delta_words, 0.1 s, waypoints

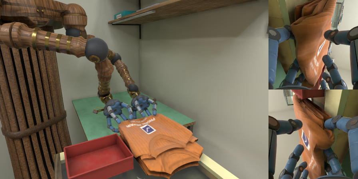R -71 434 838, 49 37 -79, 49 63 60, 74, tips 0 -46 179, 47 0 179, 0 48 179, -47 0 179. L 67 438 906, 31 37 -88, 77 -63 1, 74, tips 0 46 179, 48 0 179, 0 -48 179, -47 0 179. Base. Camera 1377, -1 28 96, 100 3 0

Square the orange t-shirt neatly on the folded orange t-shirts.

R right 2 up 6 near 1 tipaway 0 close 16t500506500i492500500m500490499r507500499 L left 1 up 8 near 2 tipaway 0 close 14t500494500i491500500m500509500r508500500 B500500500
